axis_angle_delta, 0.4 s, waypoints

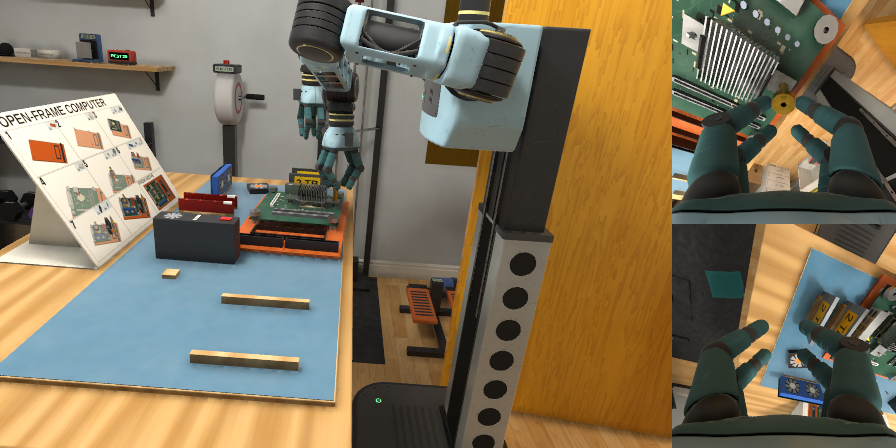R 399 -322 168, 0 1 -100, -34 94 1, 30, tips 19 -23 131, 19 23 131, -19 23 131, -19 -23 131. L 300 -47 100, -4 8 -100, -88 -47 0, 23, tips 19 19 131, 19 -20 131, -19 -16 131, -19 16 131. Base. Camera 289 1030 396, 1 -94 -35, -100 -4 6

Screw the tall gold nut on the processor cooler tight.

right position: 0.0 0.0 0.0; thumb: 0.0 0.0 0.0; index: 0.0 0.0 -0.1; middle: 0.0 0.0 0.0; ring: 0.0 0.0 0.0
left position: 1.8 0.0 0.0; rotation: 0.00 0.00 -1.00 56.5; gripper: 0.3; thumb: 0.0 -0.9 -0.3; index: 0.0 1.6 -0.5; middle: 0.0 1.2 -0.4; ring: 0.0 -1.2 -0.5
base: 0.0 0.0 0.0
